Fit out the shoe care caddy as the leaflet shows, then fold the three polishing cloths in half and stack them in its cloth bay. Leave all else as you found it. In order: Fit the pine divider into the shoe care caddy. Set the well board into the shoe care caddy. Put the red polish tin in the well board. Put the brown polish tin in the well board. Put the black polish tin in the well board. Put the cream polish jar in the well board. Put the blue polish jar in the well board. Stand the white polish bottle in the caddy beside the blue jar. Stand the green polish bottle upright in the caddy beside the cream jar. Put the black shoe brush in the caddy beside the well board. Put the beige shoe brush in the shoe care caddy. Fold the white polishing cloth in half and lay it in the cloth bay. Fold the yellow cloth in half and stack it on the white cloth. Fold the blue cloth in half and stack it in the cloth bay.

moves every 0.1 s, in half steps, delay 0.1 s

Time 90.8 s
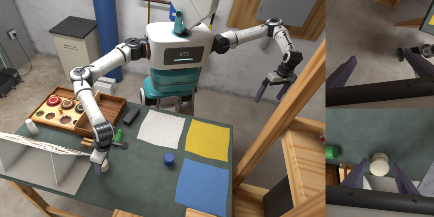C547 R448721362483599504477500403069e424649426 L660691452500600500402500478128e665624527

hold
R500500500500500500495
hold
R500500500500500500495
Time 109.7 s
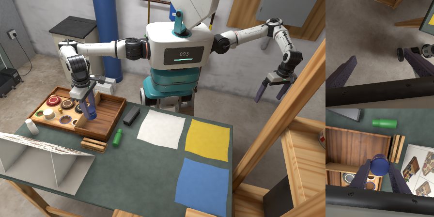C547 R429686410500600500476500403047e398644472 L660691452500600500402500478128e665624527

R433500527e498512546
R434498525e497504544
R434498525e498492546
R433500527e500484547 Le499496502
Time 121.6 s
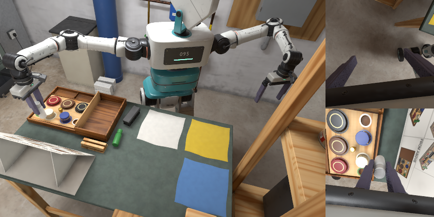C547 R372690414499600500476499403031e397636484 L660691452500600500402500478128e665623527

R561500520
R559498519e502502530
R559498519
R559500519
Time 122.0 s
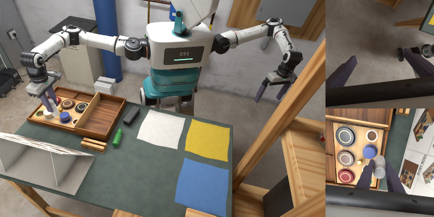C547 R386690418499600499476499403031e398635492 L660691452500600500402500478128e665623527

R559504519
R552516516
R542532513
R526548509
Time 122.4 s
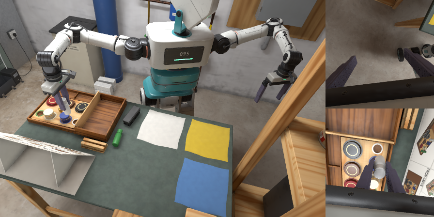C547 R398692422499600499476499403031e399634497 L660691452500600500402500478128e665623527

R513556505
R506554502
R502546501
R502534501e499510497
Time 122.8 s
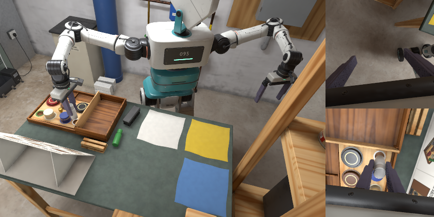C547 R402703424500600500476500403031e399634499 L660691452500600500402500478128e665623527

R502524501e499508502
R500512500
hold
hold
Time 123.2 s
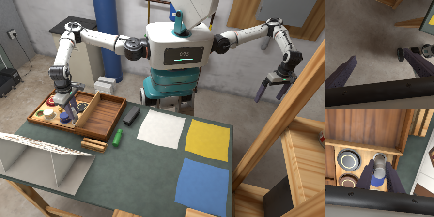C547 R403709424500600500476500403031e399635499 L660691452500600500402500478128e665623527

R500506500
R500514500
R500518500
R500516500
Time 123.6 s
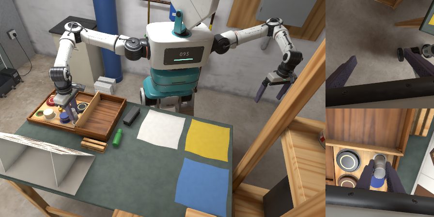C547 R402711424500600500476500403031e399635499 L660691452500600500402500478128e665623527

R500514500
R500510500
hold
R500502500
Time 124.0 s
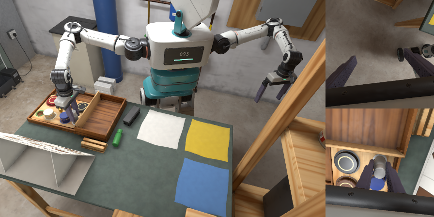C547 R402714424500600500476500403031e399635498 L660691452500600500402500478128e665623527

hold
hold
R500500500500500500521
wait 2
R500496500
R500484500
R500470500
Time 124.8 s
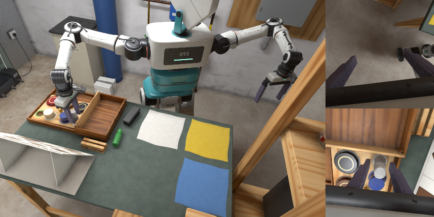C547 R402713424500600500476500403052e399635498 L660691452500600500402500478128e665623527

R500452500
R500440500
R500438500e499502496
R500440500e498508493
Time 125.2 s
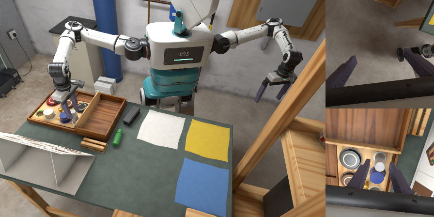C547 R402703424500600499476499403052e399634499 L660691452500600500402500478128e665623527

R498444499
R500452500
R502464501
R500476500
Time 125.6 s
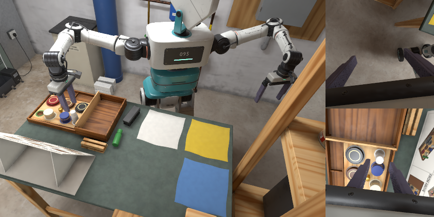C547 R402691424500600499476499403052e399635499 L660691452500600500402500478128e665623527

R500488500
hold
hold
hold
R501500496 B500500499
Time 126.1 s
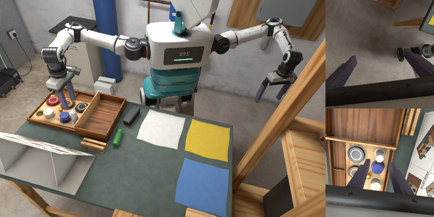C547 R402688424500600500476500403052e399634498 L660691452500600500402500478128e665623527

R502500494 L499500497 B500500497
R502500494500498500500 L498500493500502500500 B500500494
R505500493 L495500490 B500500491
R508500490500498500500 L495500490500502500500 B500500489
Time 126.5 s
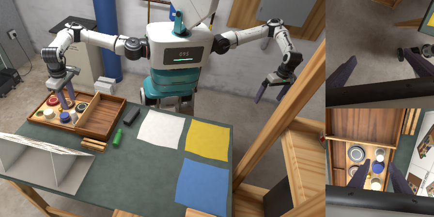C547 R402688424500600500476500403052e398634498 L658691449500600500402500480128e666623525

R509500486500496500500 L495500490500502500500 B500500487
R511500481500496500500 L494500492500502500500 B500500485
R514500478500496500500 L496500492500502500500 B500500483
R518500474500494500500 L496500492e496486492 B500500481
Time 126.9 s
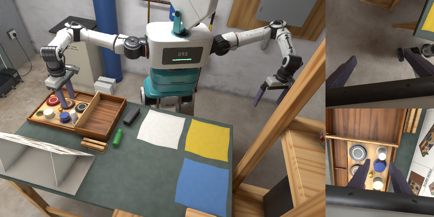C547 R401688426500600500474500403052e397635500 L654691442500600500401500486128e666622517

R518500473500494500500 L496500492500502500500e496484494 B500500479
R520502469500494500500 L496498492e498488495 B500500479
R523500464500492500500 L497500497e499494497 B500500478
R526500463500490500500 L499500497e498496499 B500500478
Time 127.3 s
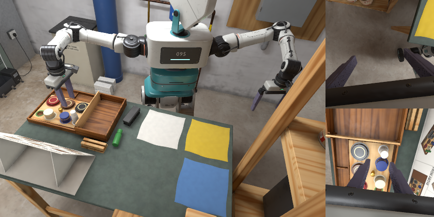C547 R399688428500600500473500404052e396636502 L649691432500600500400500493128e665619507

R524500462500492500500 L499500497e498496499 B500500477
R525500460500492500500 L499500497e499496497 B500500477
R525500460500490500500 Le500498500 B500500477
R527500461500490500500 B500500478
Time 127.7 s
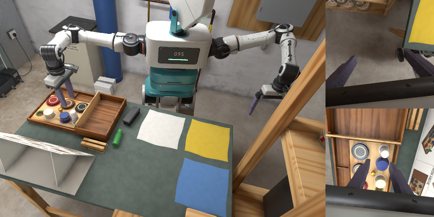C547 R399688429500600500473500404052e394639501 L643691424500600500400500500128e664618497

R527500461498492499500 L501500503 B500500479
R524500462498492499500 B500500481
R523500464500492500500 L503500503 B500500482
R523500466500492500500 L505500504 B500500483
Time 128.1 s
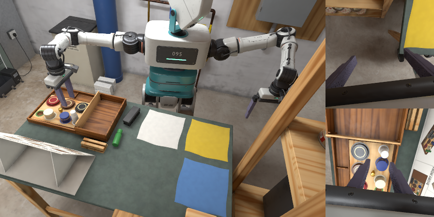C547 R399688428500600500473500404052e392642500 L637691417500600500400500507128e663618488

R520500467500492500500 L502500505 B500500485
R519500471500494500500 L504500506500498500500 B500500487
R518500473500494500500 L506500506 B500500490
R515500476 L506500506500498500500 B500500492
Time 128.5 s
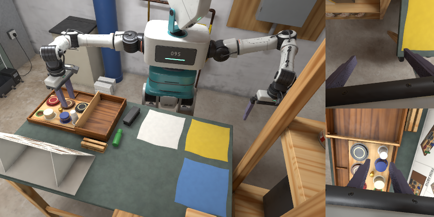C547 R400688427500600500474500404052e392644498 L634691414500600500401500510128e663619483

R513500481500496500500 L506500508500498500500 B500500494
R509500486 L506500508500498500500
R508500490500496500500 L508500507500498500500e507516511
R505500491 L508500507500498500500
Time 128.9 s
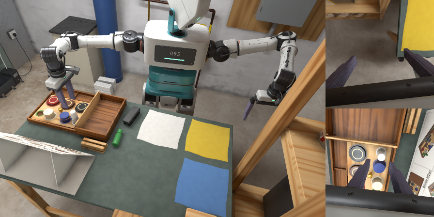C547 R402688425500600500475500403052e392646495 L634691414500600500401500510128e663621483

R505500493 L505500504500498500500
L501500503
hold
hold
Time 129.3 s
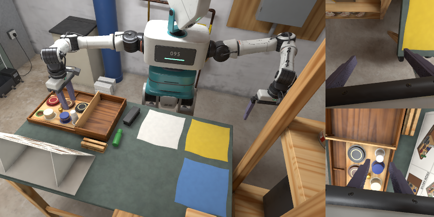C547 R402688424500600500476500403052e392646493 L635691415500600500400500509128e664623484

R510498497498506499497
R519498494496514499500
R529496491492520499500
R533494491490526499497
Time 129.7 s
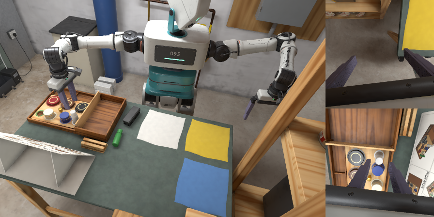C547 R405687423501600498469498405049e392646493 L635691415500600500400500509128e664623484

R536494489491528497500
R538494490491528497497
R538494490490528499500
R536494489490528499500
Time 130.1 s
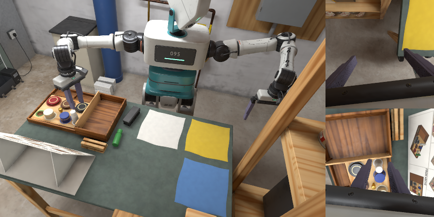C547 R413686421501600490450492414043e392646494 L635691415500600500400500509128e664623484

R536494487489528496500
R536494487489528496500
R538496488490526499500
R538498488490526499500
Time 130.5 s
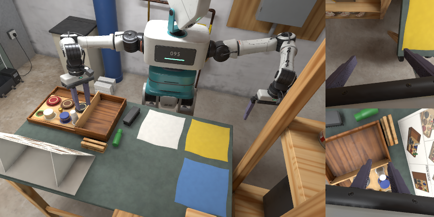C547 R421685418499598482432486428043e392646494 L635691415500600500400500509128e664623484

R536500487491528497500
R539502486489528494500
R539502486487526493500
R536502487488524492500
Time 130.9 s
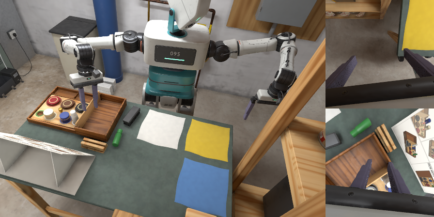C547 R430685415497597474418483445043e393647491 L635691415500600500400500509128e664623484

R537504486487524489500
R538506484486524491500
R538508484486524491500
R538510484487524489500
